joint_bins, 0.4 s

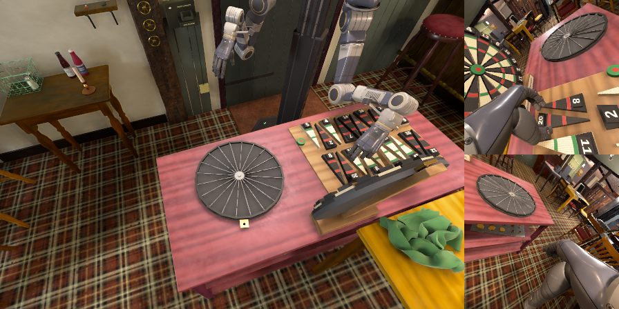R joints 91 22 -69 142 32 -107 5, 335 -266 184, 0 0 -100, 100 0 0, 96, tips 15 -12 123, 21 106 124, 4 106 125, -13 107 122, -28 104 102. L joints 30 35 17 84 24 -100 -57, 488 426 113, 0 -1 -100, -94 34 -1, 40, tips 15 -19 125, 23 -74 126, 6 -74 126, -10 -40 66, -22 -39 60. Torso joints 600. Base. Camera 1195 284 887, -49 -31 -82, -50 87 -3

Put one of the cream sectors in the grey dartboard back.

128 128 128 128 128 128 128 255 128 128 128 128 128 128 128 128 128 128 128 128 128 128 128 172 160 129 75 133 112 72 106 128 128 128 128 128 128 128 128 128 128 128 128 128 128 128 128 128 128 128
